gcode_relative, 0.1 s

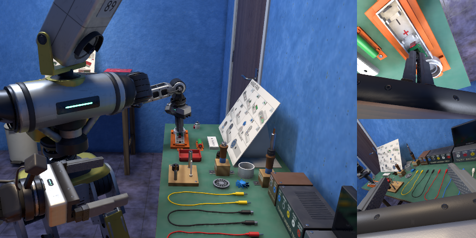R 386 -70 259, 12 99 -7, 97 -13 -19, 110. L -115 565 55, -2 11 -99, -100 -8 1, 5. Base. Camera 855 -312 570, -70 63 -33, 66 75 2

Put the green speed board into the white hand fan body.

T2 G91 G1 X0.1 Y0.2 Z-3.3 A0.0 B0.0 C0.0 S0.2
